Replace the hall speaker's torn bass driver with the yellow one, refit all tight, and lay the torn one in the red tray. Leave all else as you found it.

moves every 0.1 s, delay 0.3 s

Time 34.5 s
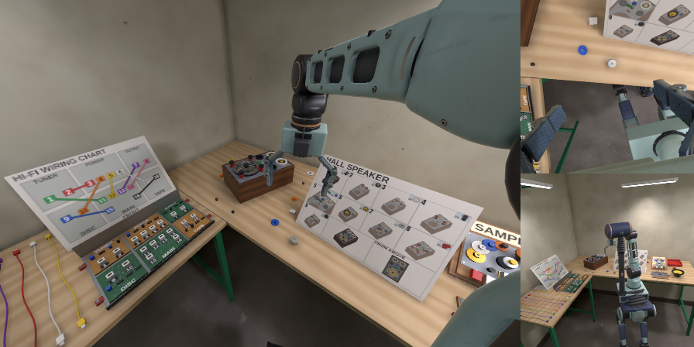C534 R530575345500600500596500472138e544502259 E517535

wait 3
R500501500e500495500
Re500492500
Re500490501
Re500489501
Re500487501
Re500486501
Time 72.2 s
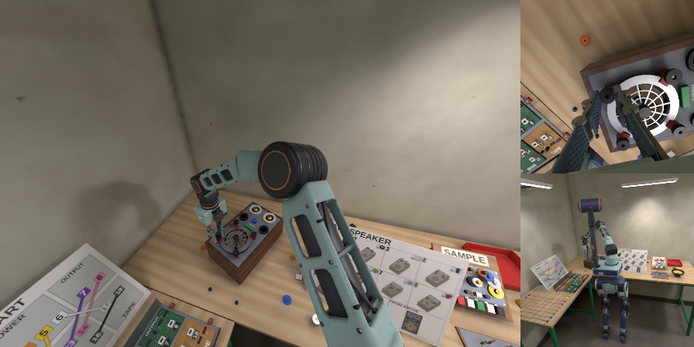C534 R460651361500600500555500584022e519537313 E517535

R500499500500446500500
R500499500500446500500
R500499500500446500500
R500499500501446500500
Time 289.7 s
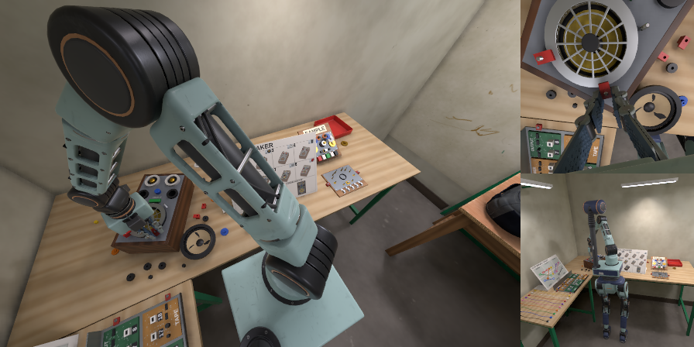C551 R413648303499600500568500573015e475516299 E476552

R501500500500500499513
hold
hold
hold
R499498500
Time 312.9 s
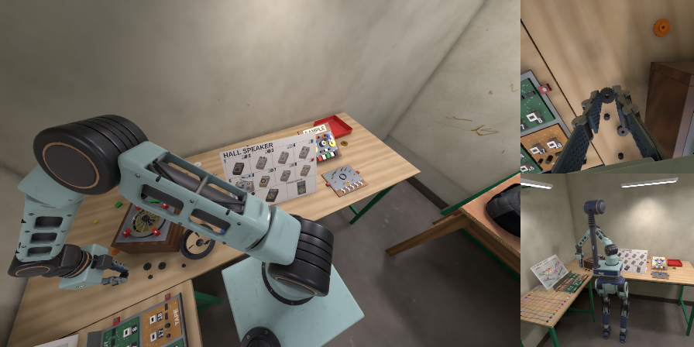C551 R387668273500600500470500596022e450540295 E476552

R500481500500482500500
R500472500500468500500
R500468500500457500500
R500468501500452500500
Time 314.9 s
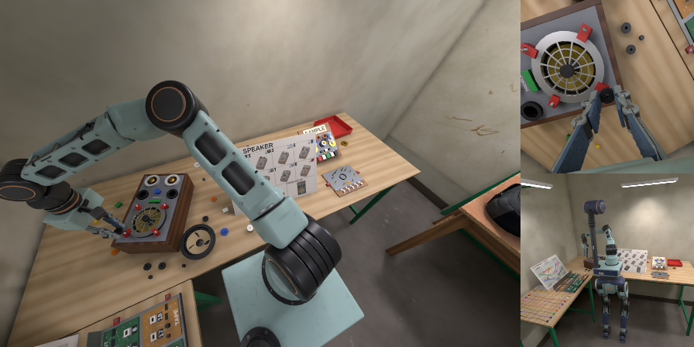C552 R385640302500600499507499400022e466546328 E476552

hold
R500501500500500500500
R500502500
R500505500
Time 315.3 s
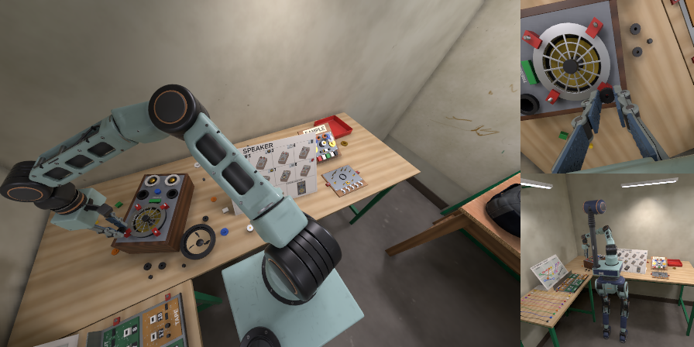C551 R385642303500600500515500401022e465549329 E476552

R499507500
R499507500
R500505500
hold
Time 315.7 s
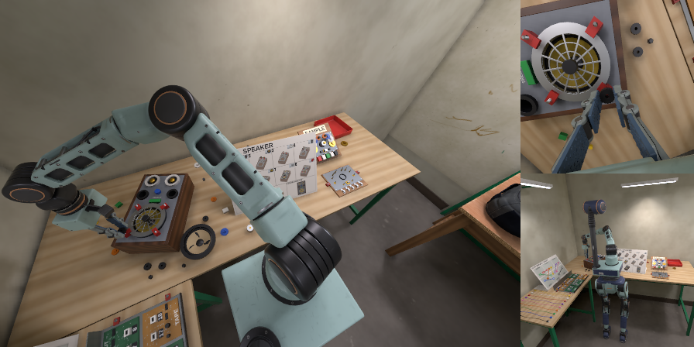C551 R385643303500600500515500401022e465549329 E476552

hold
R500502500500523501500
R500502500500545501500
R499502500500553500500
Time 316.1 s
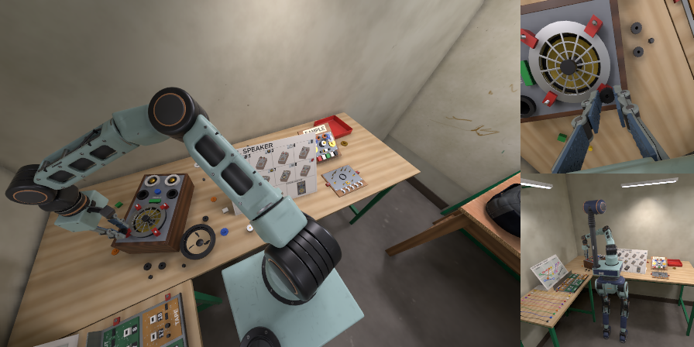C551 R384645303500600500515500401022e465550329 E476552

R499502500500554500500
R499502500500555500500e499491491
R499502500500555500500
R499502500500555500500
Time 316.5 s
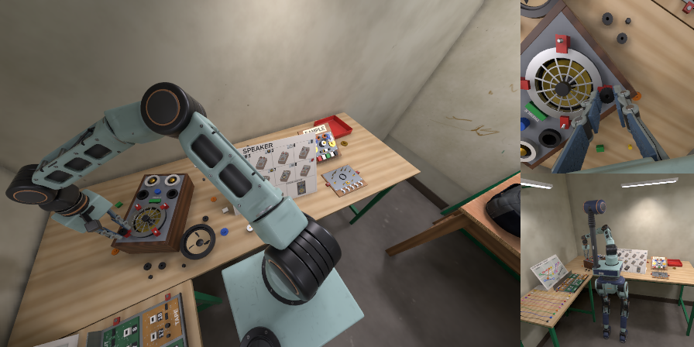C551 R384645303500600500454500411022e464546326 E476552

R499502500500555500500
R499501500500555500500
R499501500500554500500
R499501500500554500500
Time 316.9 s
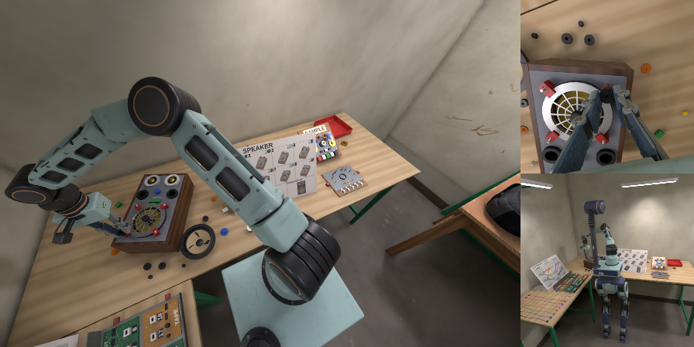C551 R384644303500600500407500463022e464541322 E476552

R498501500500555500500e497493488
R498501500500554500500
R498501500500554500500
R498501500500555500500
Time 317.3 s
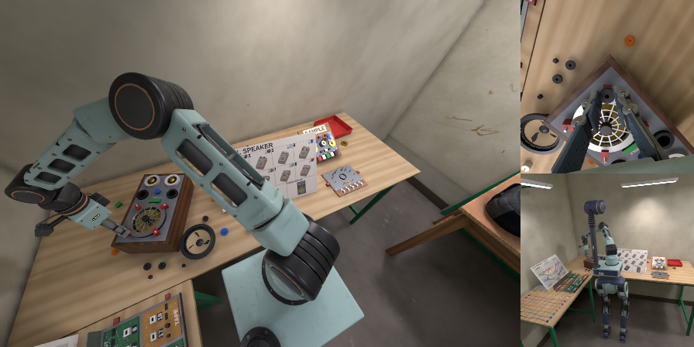C551 R385645303500600500414500551022e463536316 E476552

R498501500500555500500
R498501500500554500500
R498501500500554501500
R498501501500554501500
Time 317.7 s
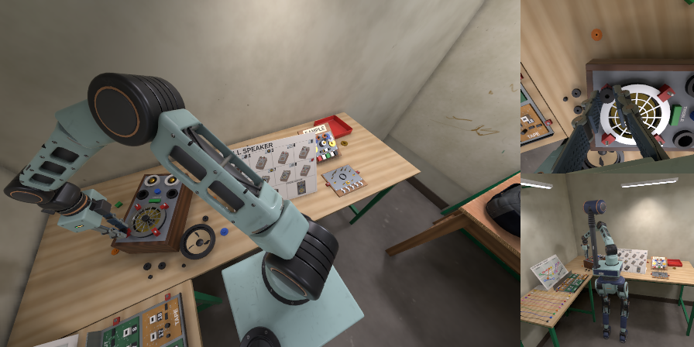C551 R385645303500600500478500598022e462533310 E476552

R498501501500554500500
R498500501500555500500e497496486
R498500501500555501500
R498500501501555501500
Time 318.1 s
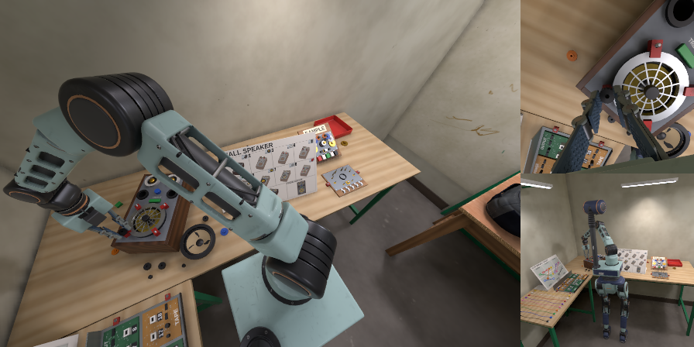C551 R385645303500600500556500583022e460530303 E476552

R498500501501554500500
R498500501500554500500
R498500501500554501500
R498500501500555500500
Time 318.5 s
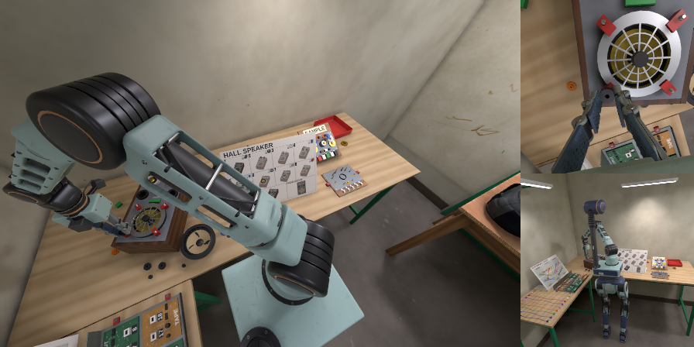C551 R385645303500600500599500516022e459529296 E476552

R498500501500554500500
R498500501501554500500
R498500501501554500500e497500486
R498500500500554501500
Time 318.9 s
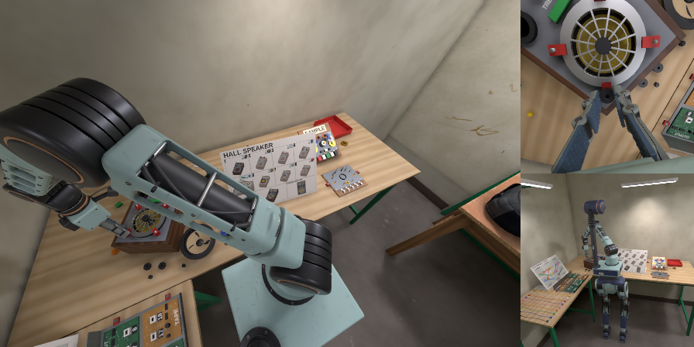C551 R385645304500600499579499439022e457528289 E476552

R498500500500550501500
R498500500500532500500e497502485
hold
hold
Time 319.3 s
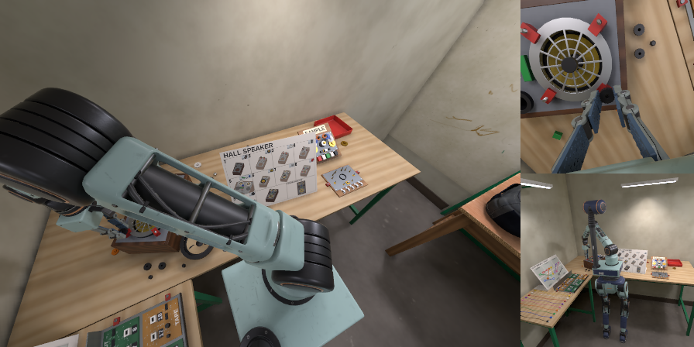C551 R385645303500600500511500401022e456528283 E476552

hold
R498499500500500500510
hold
R500500500
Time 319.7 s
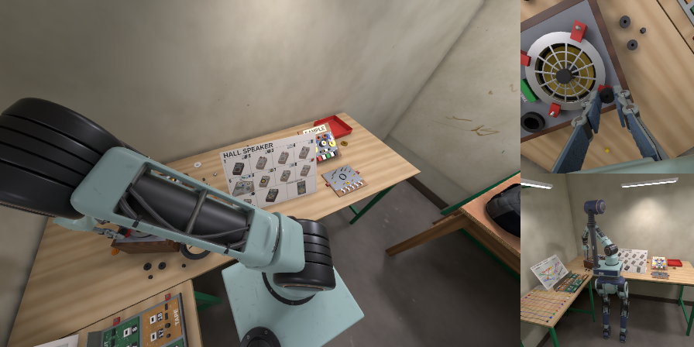C551 R385645304500600500492500400022e455529279 E476552

hold
R500500500500487500500
R500500500500466500500
R500500500500452500500
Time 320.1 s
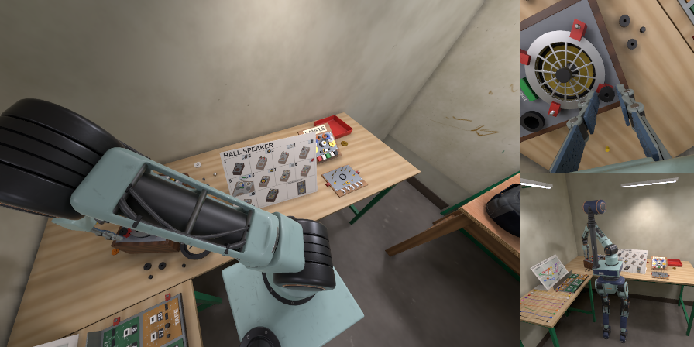C551 R385645304500600500492500400032e455529279 E476552

R500500501500447500500
R500500500500446500500
R500500500500445500500
R500500500500445500500
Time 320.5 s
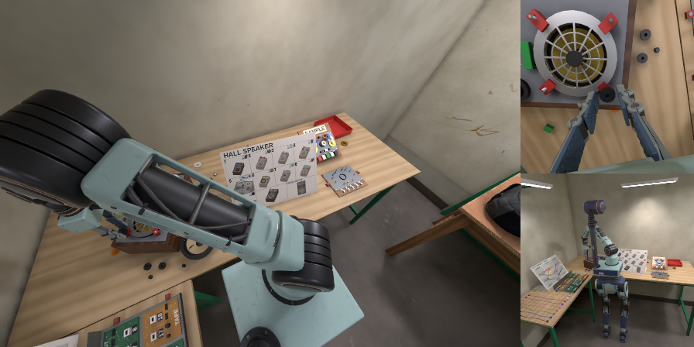C551 R385645304500600500543500410033e456528283 E476552

R500500500500447500500
R500501500500447500500
R500501500500446500500
R501500500500446500500e505503519
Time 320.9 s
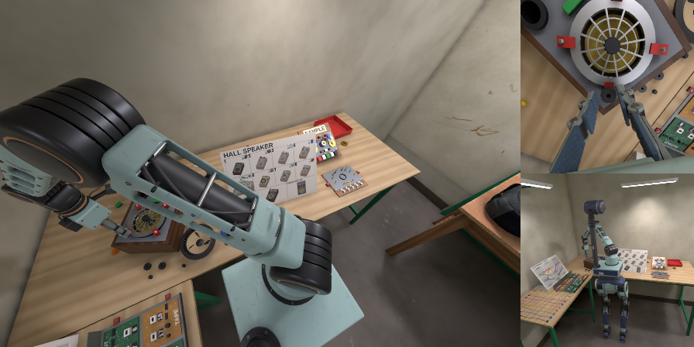C551 R385645304500600500592500461032e457528289 E476552

R501500500500447500500
R500500500500446499500
R500501500500446499500
R500501500500446500500
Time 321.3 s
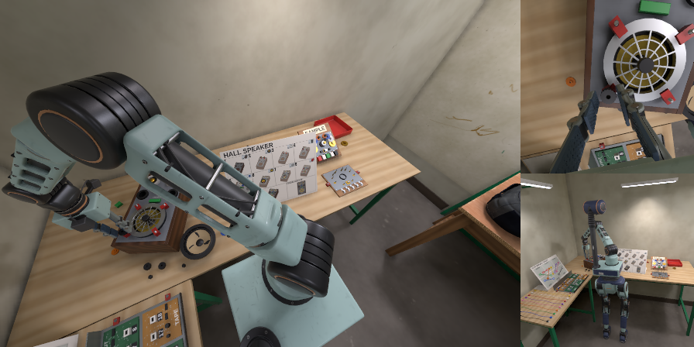C551 R385645304500600500587500549033e459528296 E476552

R500500500500446500500
R500500499500446500500
R500500500500447500500
R501500501500446500500
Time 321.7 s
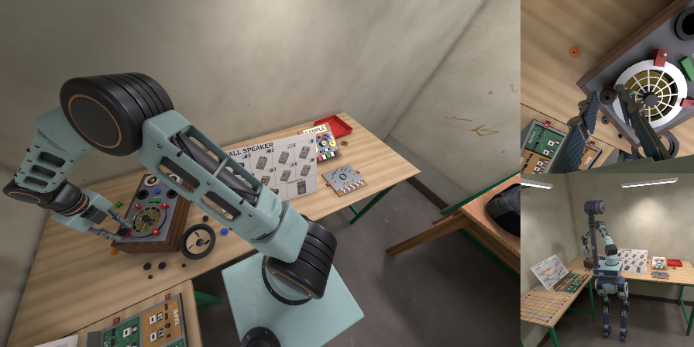C551 R385645303500600500524500597033e461530303 E476552

R500500500500446499500
R500501499500446499500e502510517
R500501500500447500500
R500500501500446500500
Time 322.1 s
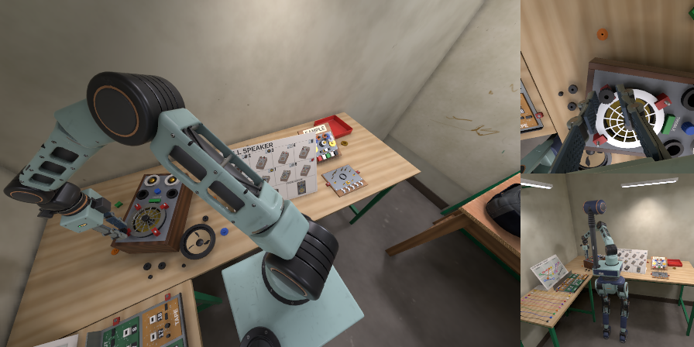C551 R385645303500600500446500584033e462533310 E476552

R500500500500446500500
R500501499500447500500
R501501500500446500500
R500500500500446500500e503513515
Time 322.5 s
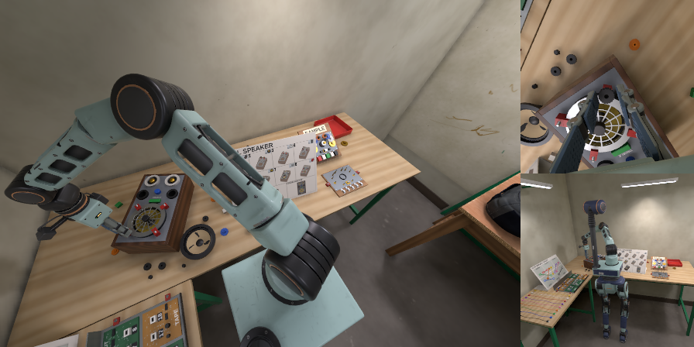C551 R384645303500600500402500519033e463537316 E476552

R500500500500447500500
R500500500500447500500
R500500499500446500500
R500500499500446500500
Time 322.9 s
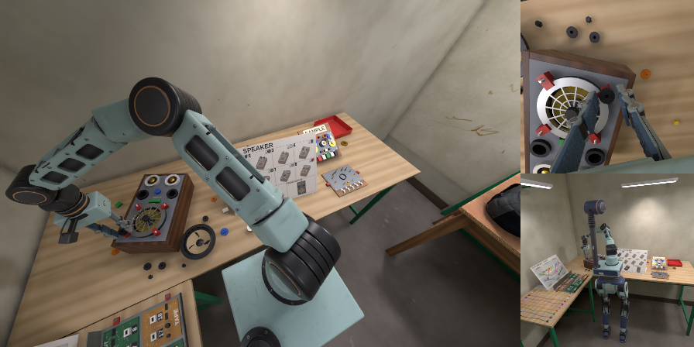C551 R384645303500600500419500441032e464542322 E476552

R500501500500447500500
R500501501500459500500
R500501500500480500500
hold
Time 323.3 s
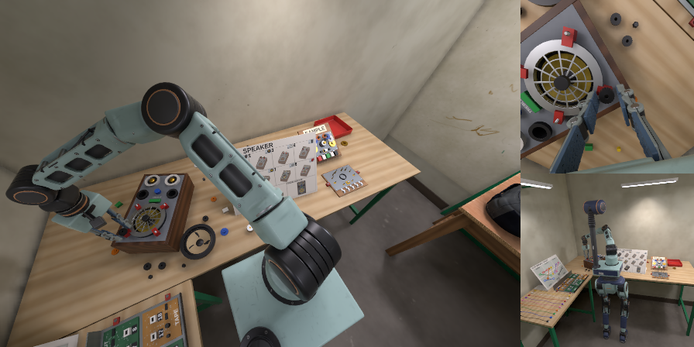C551 R384645303500600500487500401033e465546327 E476552

hold
hold
R500500500500501500480
hold
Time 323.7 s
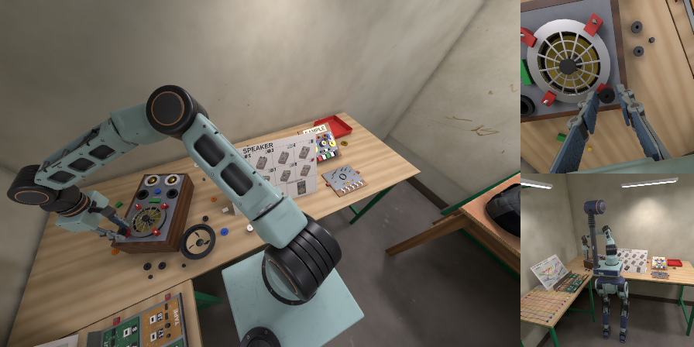C551 R384645303499600500515500401033e465548328 E476552

hold
hold
hold
hold
R500500500500512500500e499501500
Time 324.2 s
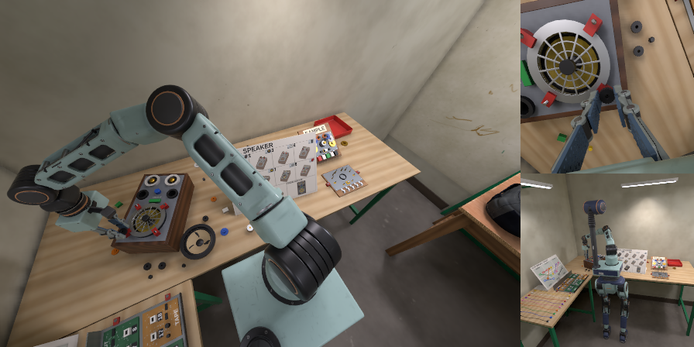C551 R384645303500600500514500401023e465548328 E476552

R500500500500533500500
R500500500500549500500
R500499500500553500500
R500499500500554500500
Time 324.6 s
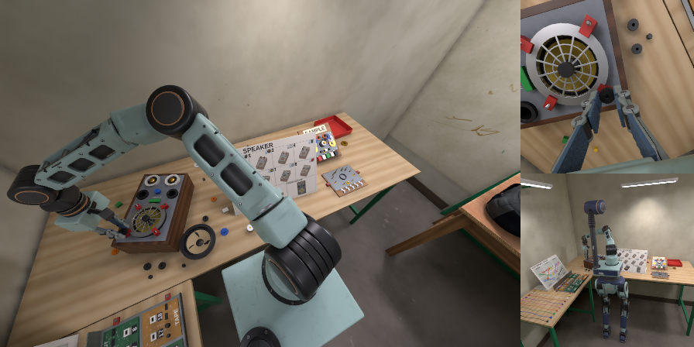C551 R384645303500600500500500400023e465548328 E476552

R500499500500554500500
R500499500500554500500e499491491
R500499499500554500500
R500499499500553501500
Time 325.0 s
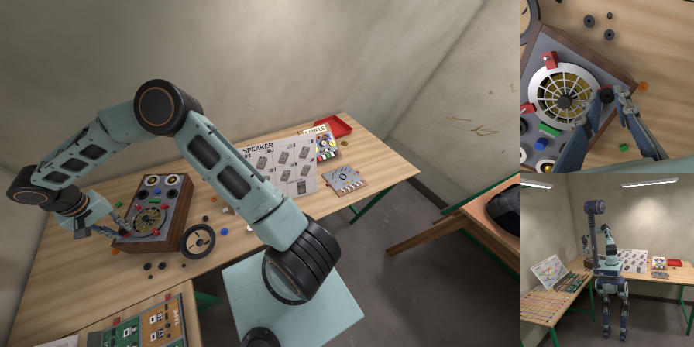C551 R385645303500600500436500423023e464543324 E476552

R500499499500554501500
R499499499500554501500
R499499499500554501500
R499499499500554501500
